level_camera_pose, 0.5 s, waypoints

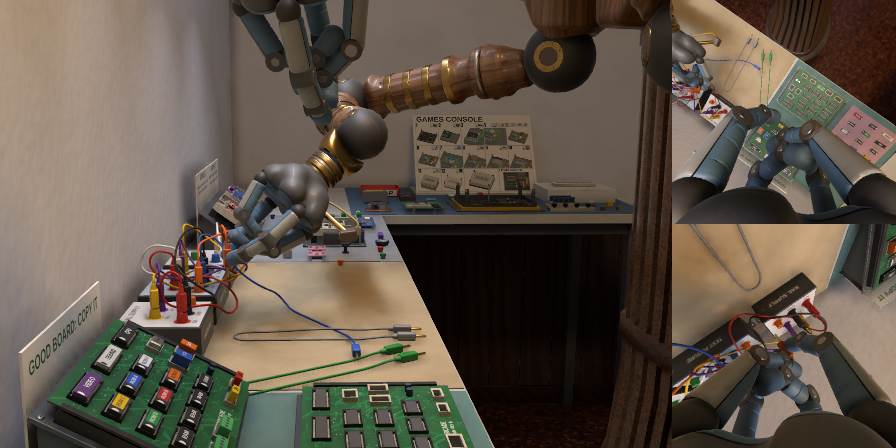R -157 259 1150, -71 63 -33, -57 -78 -25, 0, tips 0 20 150, 14 1 176, 0 -24 105, -13 0 175. L -12 19 810, 21 93 31, 97 -15 -20, 0, tips 0 -20 150, 20 0 179, 0 24 107, -20 0 179. Base. Camera 383, 0 18 98, 100 0 0
R461565538429563467443422475000t500500500i500500500m500500500r500500500 L497505453521593531597485480000t500500500i500500500m500500500r500500500 B500500500

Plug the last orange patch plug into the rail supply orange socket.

R448567533429563467443422475000t500506494i490500494m500498507r510500494 Lt500494491m500501507r500500499
